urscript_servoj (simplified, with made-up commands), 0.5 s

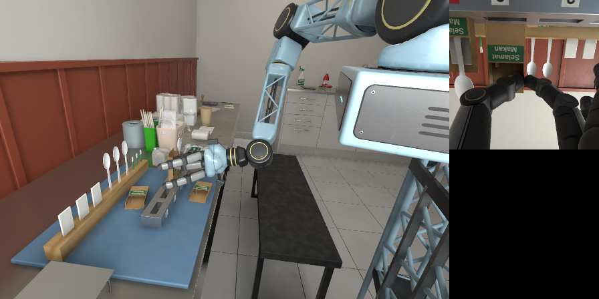R joints 58 85 21 127 -56 -73 -127, 607 -90 140, 94 27 -21, -27 96 2, 0, tips 0 -13 175, 30 109 168, 0 9 178, -30 109 169. Torso joints 721. Base. Camera 200 513 482, 34 -86 -37, -92 -39 7
servoj([1.0186, 1.4832, 0.3688, 2.2199, -0.9810, -1.2749, -2.2194])
rq_move(255)
set_thumb([0.000, -0.013, 0.175])
set_index([0.030, 0.109, 0.168])
set_middle([0.000, 0.009, 0.178])
set_ring([-0.030, 0.109, 0.169])
set_torso([0.721])
set_base([0.000, 0.000, 0.0000])

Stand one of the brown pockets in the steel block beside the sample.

servoj([1.0067, 1.5345, 0.3526, 2.1681, -0.9905, -1.2880, -2.2147])
set_thumb([0.000, -0.010, 0.175])
set_index([0.030, 0.109, 0.169])
set_middle([0.000, 0.006, 0.177])
set_base([0.000, 0.000, 0.0003])
